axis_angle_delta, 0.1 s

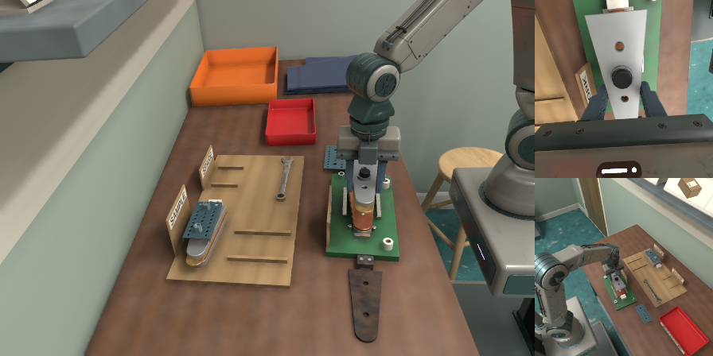R 425 125 102, 0 1 -100, -100 8 0, 45. Base. Camera 525 823 617, 11 -81 -58, -99 -8 -7

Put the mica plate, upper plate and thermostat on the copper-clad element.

position: -0.1 -0.5 -0.1; rotation: -1.00 0.01 -0.09 0.3; gripper: 3.9
base: 0.0 0.0 0.0
